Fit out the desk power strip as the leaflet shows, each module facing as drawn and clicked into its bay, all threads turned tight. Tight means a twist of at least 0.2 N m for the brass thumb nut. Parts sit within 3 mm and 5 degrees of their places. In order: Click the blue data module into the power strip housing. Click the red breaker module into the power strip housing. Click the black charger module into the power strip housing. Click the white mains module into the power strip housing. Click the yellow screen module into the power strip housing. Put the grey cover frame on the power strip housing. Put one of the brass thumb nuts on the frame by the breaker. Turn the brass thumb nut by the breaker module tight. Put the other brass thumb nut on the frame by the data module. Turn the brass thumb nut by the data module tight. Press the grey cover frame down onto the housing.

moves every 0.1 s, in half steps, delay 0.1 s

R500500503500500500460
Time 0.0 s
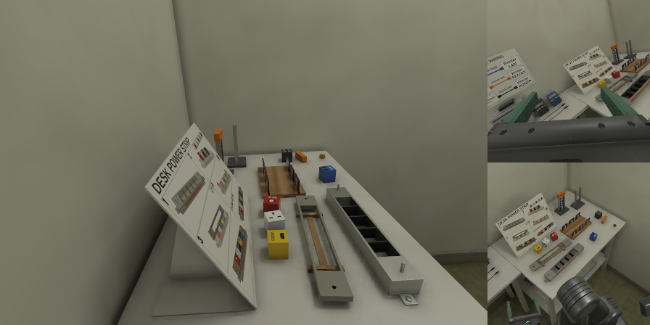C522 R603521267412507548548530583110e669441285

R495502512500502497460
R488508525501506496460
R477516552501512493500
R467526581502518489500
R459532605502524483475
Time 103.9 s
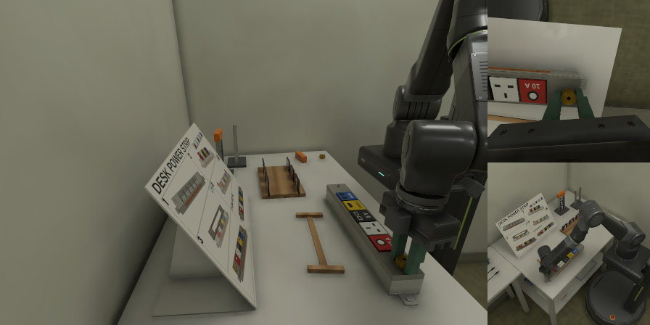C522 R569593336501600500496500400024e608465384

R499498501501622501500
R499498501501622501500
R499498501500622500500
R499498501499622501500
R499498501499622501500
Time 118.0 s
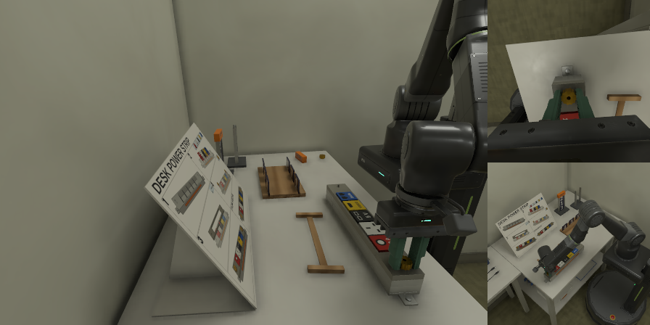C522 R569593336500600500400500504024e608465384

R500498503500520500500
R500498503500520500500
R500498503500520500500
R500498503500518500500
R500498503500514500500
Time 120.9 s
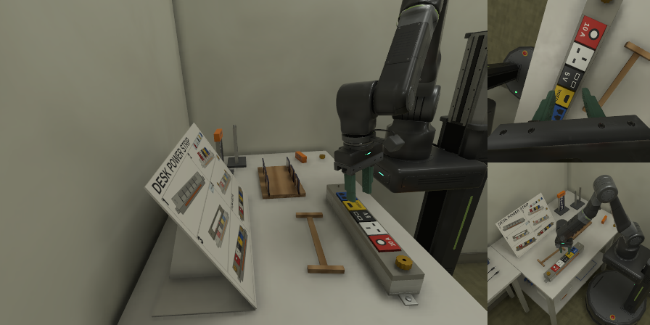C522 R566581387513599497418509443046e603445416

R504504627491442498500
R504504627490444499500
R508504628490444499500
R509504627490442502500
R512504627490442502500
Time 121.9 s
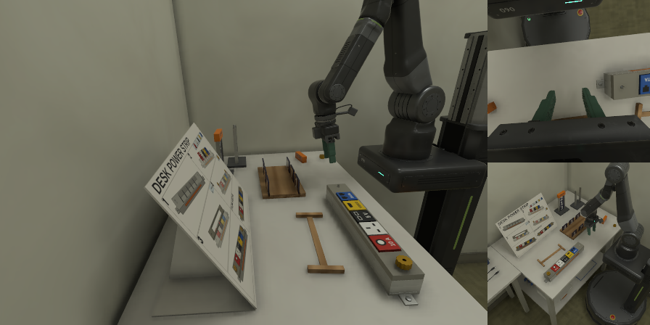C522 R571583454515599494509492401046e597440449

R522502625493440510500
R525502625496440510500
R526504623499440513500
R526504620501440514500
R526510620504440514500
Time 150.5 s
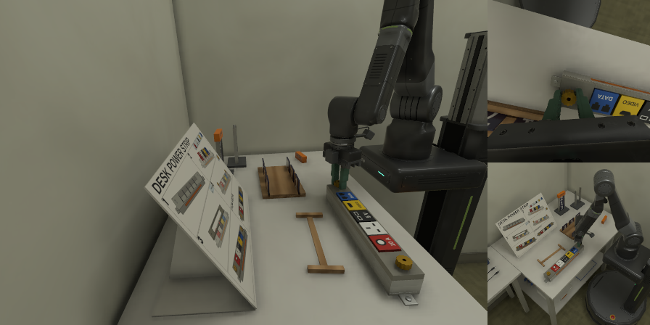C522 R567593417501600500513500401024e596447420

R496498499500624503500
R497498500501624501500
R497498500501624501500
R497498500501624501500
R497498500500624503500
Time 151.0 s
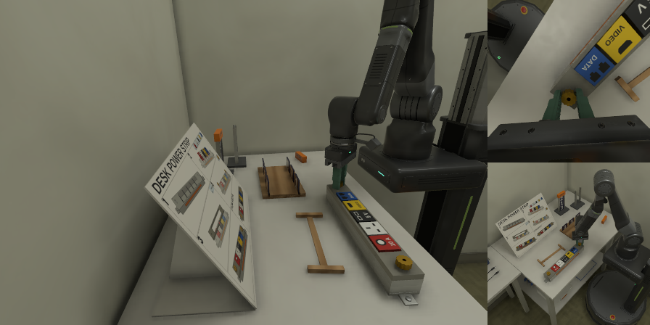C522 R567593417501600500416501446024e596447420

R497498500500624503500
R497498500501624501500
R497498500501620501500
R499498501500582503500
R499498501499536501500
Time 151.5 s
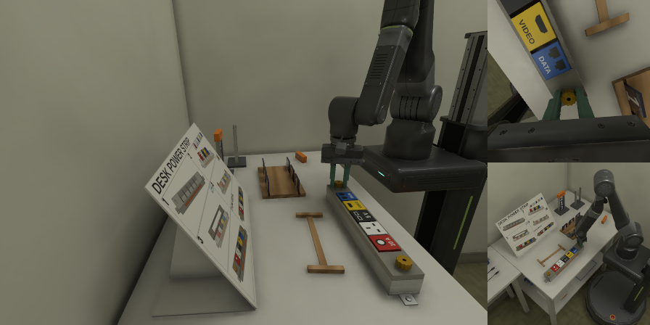C522 R567593417501600501413500549024e596447420

hold
hold
R499498501500500500510
hold
hold
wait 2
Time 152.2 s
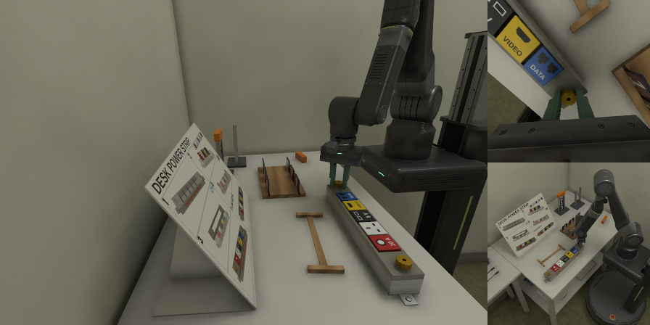C522 R567593417500600500417500555034e596447420

hold
R501498501499496501500
R501498501499460501500
R501500501500412500500
R501500501500386500500
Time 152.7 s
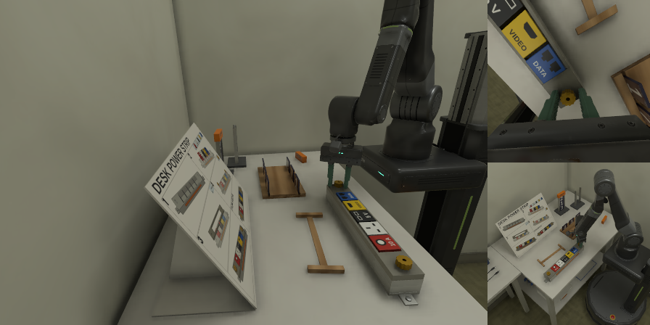C522 R567593417500600500404500527034e596447420

R501500501500380500500
R501498501500378500500
R501500501500378500500
R501500501500378500500
R501500501501378499500
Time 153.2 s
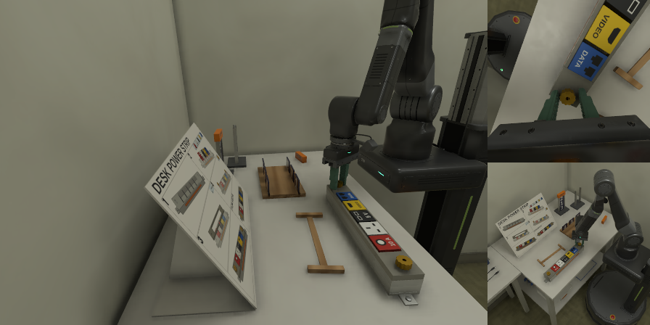C522 R567593417500600500433500426034e596447420

R501498501501378499500
R501498501499378499500
R501500501499378499500
R500500500500378500500
R500500500500378500500
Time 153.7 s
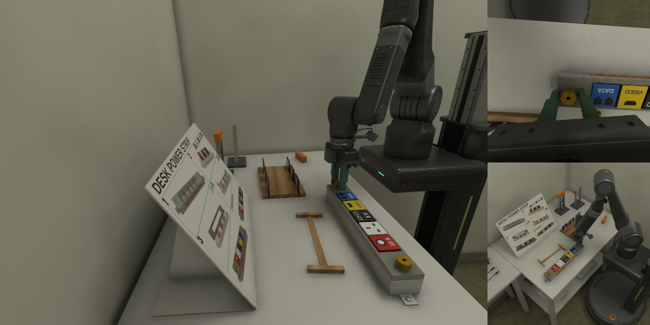C522 R567593417501600500538500408034e596447420

R501498501500378500500
R500498503500378500500
R501500501500378500500
R501500501500378500500
R501500501499378499500
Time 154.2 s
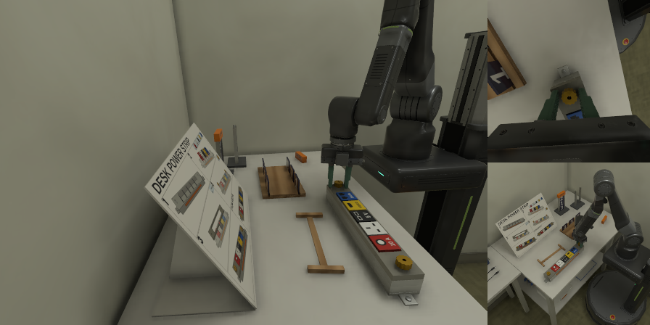C522 R567593417500600501600500494034e596447419

R501498501499378499500
R499498501500378500500
R501500501500378500500
R501500501500378500500
R501500501500378500500
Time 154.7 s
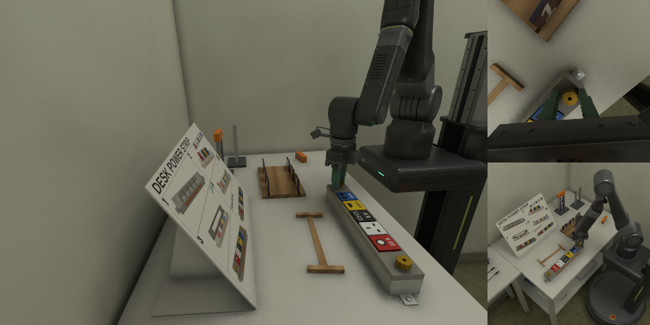C522 R567593417500600501548499587034e596447419

R501498501500380500477
R501498501500418500500
R501500501499466499500
hold
hold
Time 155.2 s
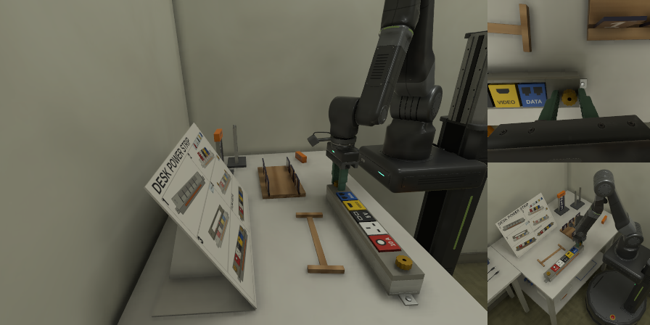C522 R567593417501600501491499600025e596447420

hold
R500498500499504501500
R500498500499540501500
R500498500500588500500
R500498500501616501500
R500498500501622501500
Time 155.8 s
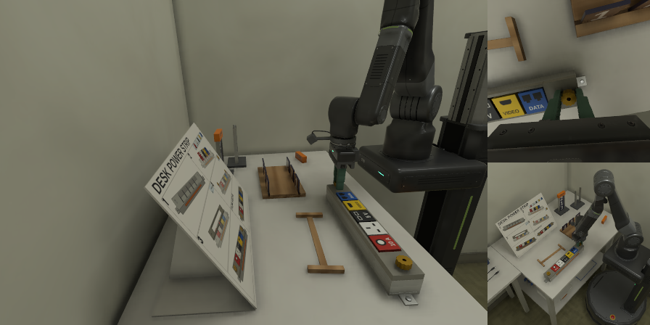C522 R567593417500600501532499595025e596447420

R499498499501624501500
R499498499500624500500
R499498499500624500500
R499498499501624501500
R499498499501624501500
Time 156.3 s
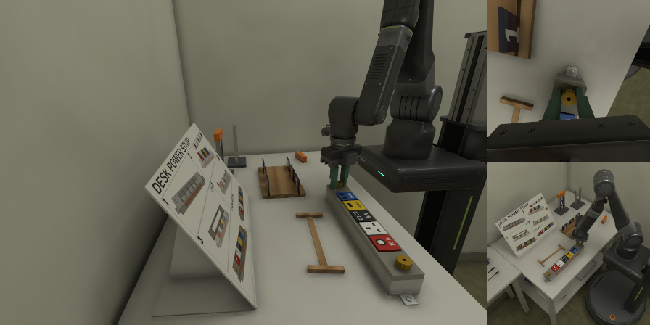C522 R567593417501600501599499512025e596447420

R499498499500622500500
R499498499499622501500
R499498499499624501500
R499498499499624501500
R499498499501624501500
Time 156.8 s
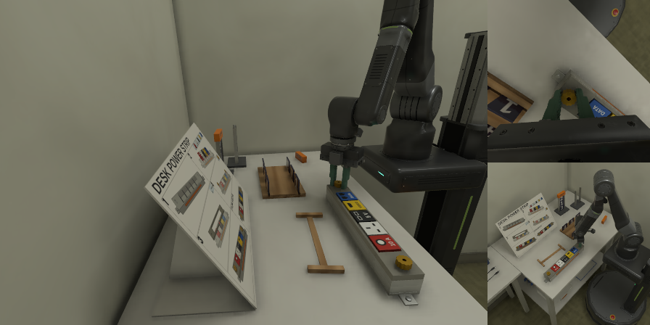C522 R567593417501600500554500416024e596447420

R499498499501624501500
R499498499500624503500
R497498500500624503500
R497498500500622500500
R497498500500622500500
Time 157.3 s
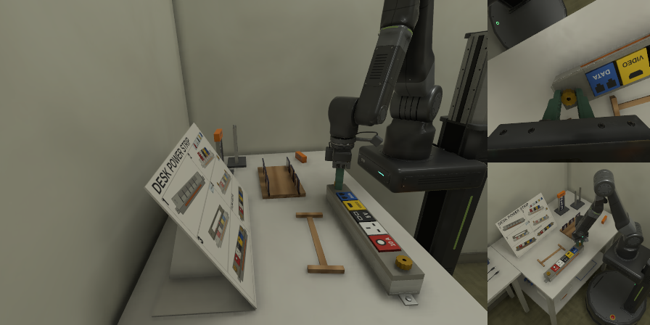C522 R567593417501600500447500415024e596447420

R497498500501620501500
R497498500501584501500
R497498500500536500500
hold
hold
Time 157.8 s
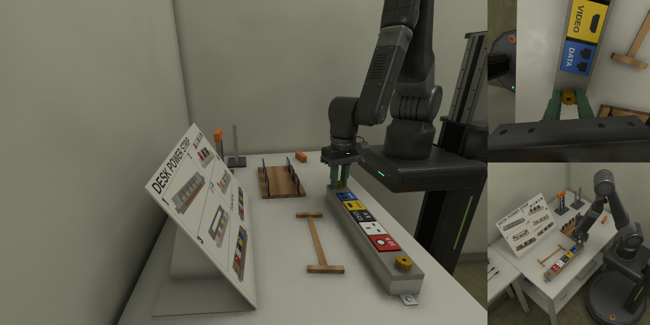C522 R567593417501600500405500470024e596447420

R497498500500518500500
R497498500500538500500
R497498500500546500500
R497498500501546501500
R497498500501548501500
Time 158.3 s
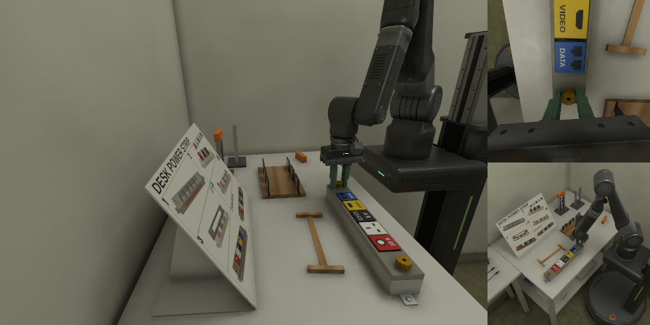C522 R567593417500600500400500499024e596447420

R499498499500548500500
R499498499499546501500
R497498500499544501500
R499498501500536500500
R499498501500526500500
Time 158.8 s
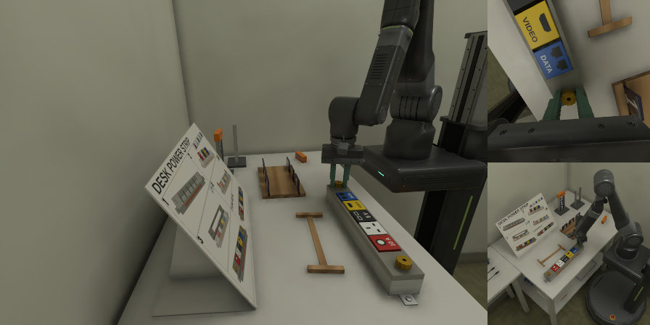C522 R567593417500600500406500534024e596447420

R499498501500520500500
R499498501500518500500
R499498501500518500500
R499498501500518500500
R501500501500496500500
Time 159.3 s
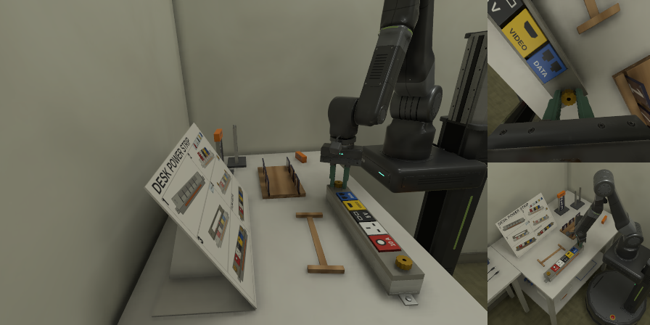C522 R567593417501600500412501548024e596447420

hold
hold
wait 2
R500500503500498500516
hold
R501498501
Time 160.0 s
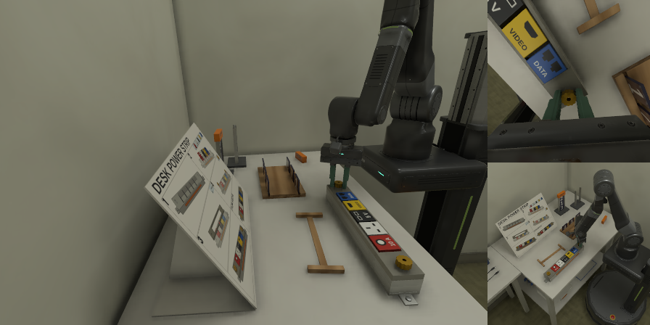C522 R567593417501600501410500544024e596447419

hold
hold
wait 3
R500494503
R500484503
R501466501
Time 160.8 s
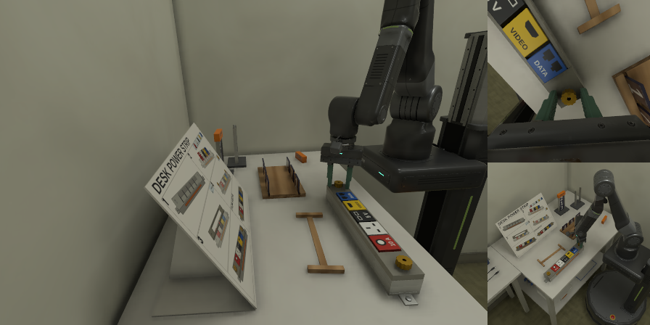C522 R567593417501600501410500544040e597446421

R501446501
R501422501
R501404501
R501400501
R501408501
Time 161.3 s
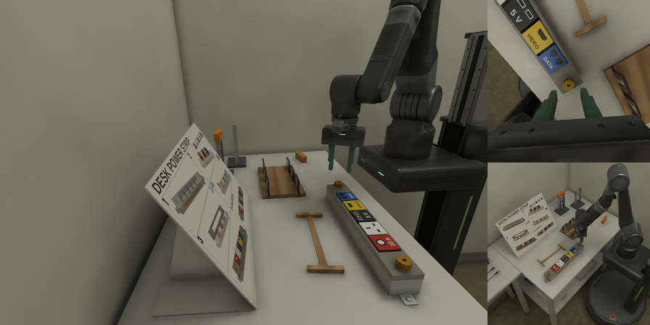C522 R567574417500600500410500544040e615436435

R500432500
R500458500
R500480500
hold
hold
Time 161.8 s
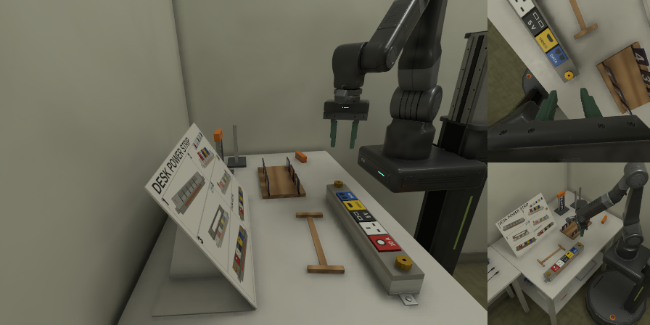C522 R567561417501600501410500544040e623433442

hold
hold
hold
hold
hold
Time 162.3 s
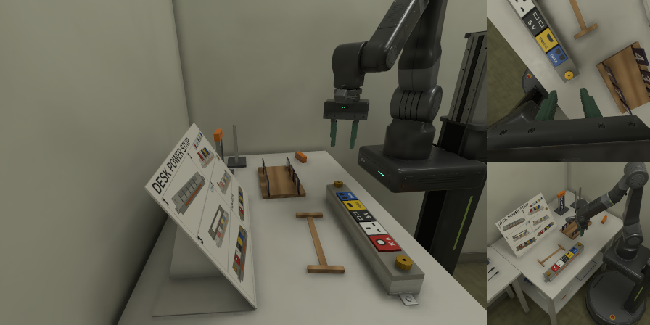C522 R567561417501600501410500544040e623433442

hold
hold
hold
hold
hold
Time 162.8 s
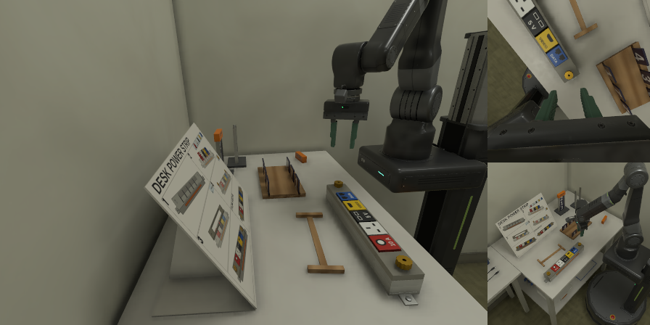C522 R567561417501600501410500544040e623433442

done
